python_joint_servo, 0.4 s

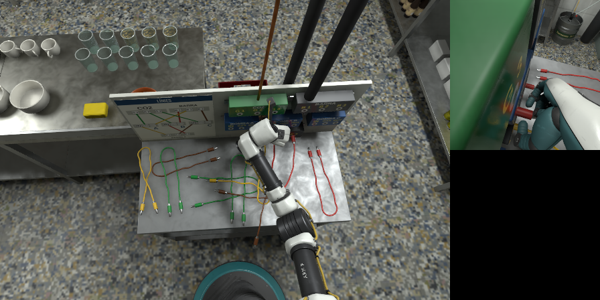R joints 34 34 69 -3 -98 128, 487 -608 1018, 47 -14 -87, -68 -68 -26, 14, tips 17 27 106, 17 68 107, 6 44 71, -10 40 63, -22 40 55. Torso joints 444. Base. Camera 276 -160 2003, 26 -24 -93, -69 -72 -1
arm.servo_j([0.588, 0.597, 1.196, -0.046, -1.718, 2.230])
arm.gripper.move(0.014)
arm.move_thumb(0.017, 0.027, 0.106)
arm.move_index(0.017, 0.068, 0.107)
arm.move_middle(0.006, 0.044, 0.071)
arm.move_ring(-0.010, 0.040, 0.063)
arm.move_little(-0.022, 0.040, 0.055)
torso.move(0.444)
base.move(0.000, 0.000, 0.000)

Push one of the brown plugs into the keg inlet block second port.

arm.servo_j([0.369, 0.801, 1.657, 0.224, -1.933, 2.409])
arm.gripper.move(0.013)
arm.move_index(0.017, 0.067, 0.107)
arm.move_middle(0.006, 0.044, 0.074)
arm.move_ring(-0.010, 0.040, 0.065)
arm.move_little(-0.021, 0.040, 0.058)
